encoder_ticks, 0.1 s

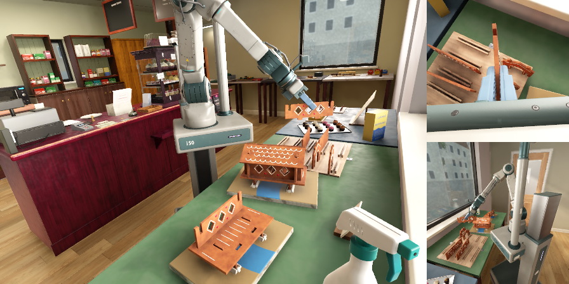R joints 15 26 68 133 -115 3 -99, 351 382 233, 17 65 -74, 97 -25 0, 6. Torso joints 495. Base. Camera 1108 -105 431, -93 14 -34, 18 98 -10
2219,2349,2817,3564,743,2080,919,6,495,0,0,2048

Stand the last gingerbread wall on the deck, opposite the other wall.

2241,2323,2792,3547,780,2104,951,6,495,0,0,2048
